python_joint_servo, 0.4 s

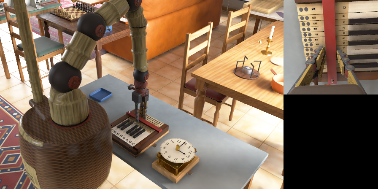R joints -8 41 19 113 -1 6 91, 478 63 69, -1 0 -100, -99 -14 1, 32. Torso joints 342. Base. Camera -385 -969 1095, 54 64 -54, 77 -64 2
arm.servo_j([-0.138, 0.721, 0.332, 1.981, -0.014, 0.108, 1.583])
arm.gripper.move(0.032)
torso.move(0.342)
base.move(0.000, 0.000, 0.000)

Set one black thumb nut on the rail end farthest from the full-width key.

arm.servo_j([-0.142, 0.696, 0.329, 1.997, -0.014, 0.120, 1.586])
